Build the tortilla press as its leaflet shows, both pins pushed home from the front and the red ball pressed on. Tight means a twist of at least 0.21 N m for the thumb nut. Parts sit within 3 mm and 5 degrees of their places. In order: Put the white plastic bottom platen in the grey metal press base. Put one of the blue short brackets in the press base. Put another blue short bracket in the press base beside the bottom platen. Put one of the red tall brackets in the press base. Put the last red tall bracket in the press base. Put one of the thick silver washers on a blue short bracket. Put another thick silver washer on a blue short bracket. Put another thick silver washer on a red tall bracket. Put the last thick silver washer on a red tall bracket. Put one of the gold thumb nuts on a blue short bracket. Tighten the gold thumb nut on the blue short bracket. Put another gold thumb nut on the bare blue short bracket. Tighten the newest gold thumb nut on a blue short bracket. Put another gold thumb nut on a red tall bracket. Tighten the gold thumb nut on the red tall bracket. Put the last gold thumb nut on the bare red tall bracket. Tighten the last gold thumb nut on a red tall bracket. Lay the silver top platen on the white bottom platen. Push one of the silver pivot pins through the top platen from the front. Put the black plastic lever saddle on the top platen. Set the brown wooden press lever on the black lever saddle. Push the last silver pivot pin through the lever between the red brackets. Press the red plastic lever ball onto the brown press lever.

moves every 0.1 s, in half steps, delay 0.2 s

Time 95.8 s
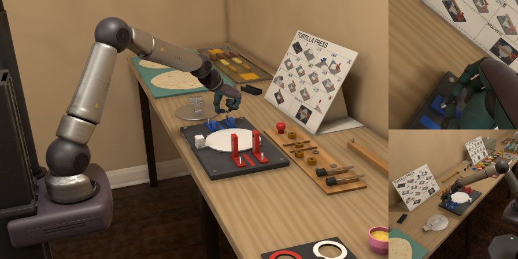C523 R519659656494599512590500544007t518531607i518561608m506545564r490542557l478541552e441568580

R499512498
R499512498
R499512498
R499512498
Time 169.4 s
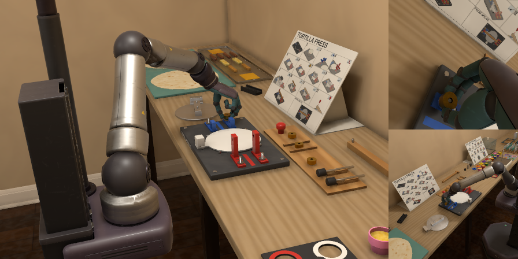C523 R518661656499600500599501513018t514530624i524564625m506562625r490540561l479540555e455577573

R501496497499586498500t501504499i500499499m500498499r500500501l500500501
R502496496499536498500t501499500i500502500m500501500
R502496496500470500500t501497499i500504500m500503499
R502496496500418500500t501497499i500505500m500504499
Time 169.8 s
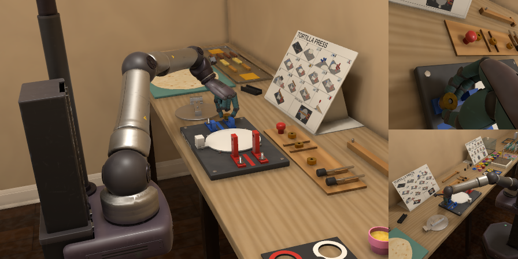C523 R518660656500600500587500451021t513528624i524564625m506563625r491540560l479540554e456595586

R500498496500384500500t502498500i500503500m500504500
R497498495500372500500i500501500
R498500497500368500500
R496498498500368500500m500501500r500500501l501500501
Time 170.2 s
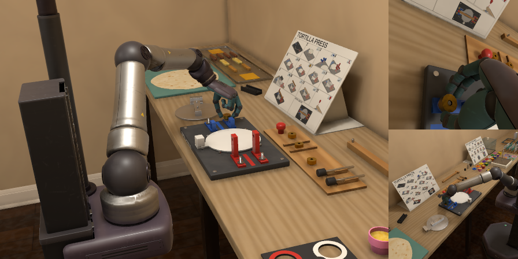C523 R519660656500600500600500494029t514524624i524569625m506568625r490540560l479540555e453586580

R498498497503374501500m500501500r500500503l500500502
R498498497503380501500t501504500i500498500m501497500r500500505l500500505
R501496497503408501500t501505500i500497500
R502494499503438498500i500499500m500496500
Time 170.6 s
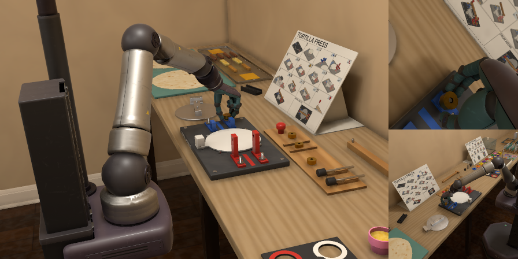C523 R519661656499600498570502572029t515525624i524569625m506568625r491540563l479539557e467570562

R499494498503472501500t500504500i500502500m500501500
R497496499503496501500t501510497i499496499m500496498l500500499
R499498498501534502500t502524491i498488497m499489495r500500498l500500497
R499498498500570500500t503527490i498487497m499487495r500500497l501500497
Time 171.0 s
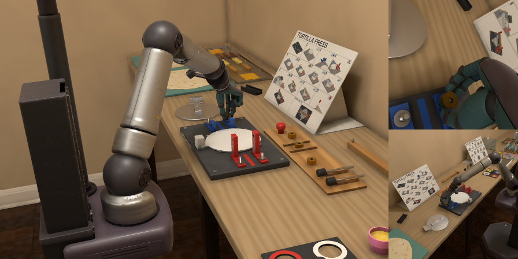C523 R519660656500600499548500587024t515528624i524568625m506566625r491540566l479539560e477569557

R499496498499600498500t503529488i498487496m499486495e386524567
R500496500499618498500t504532486i498485495m500485494r500500497l501501498
R502496499501628497500t504534484i498484495m500484493r500500497l500500498
R502496499501632497500i498483494m500484493l500500498
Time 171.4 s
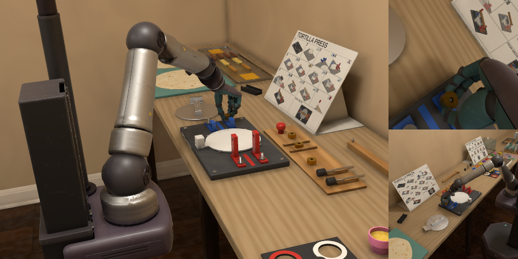C523 R518661656499600499579501562019t515531624i523566625m506564624r491540563l479540557e466570563

R502496499500634496500t504533486i498485495m499486494r500500497l500500498
R502496499499634498500t505530488i498487496m499487495l500501498
R502496499499614498500t505527490i498489497m499489496r499501497l500501498
R501496497499572498500t505524491i499491497m500491496l500501498
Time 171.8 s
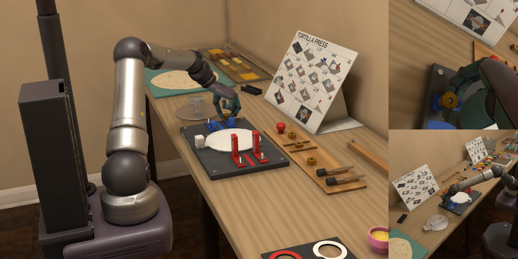C523 R518661656499600500598501479018t513531624i523564624m506563624r491540559l479540554e453587581

Rt505521493i499492498m500492497
R502496496500510500500t505519494i499493498m500493497r500501499l500501498
Rt505517494
Rt504517495r500502499
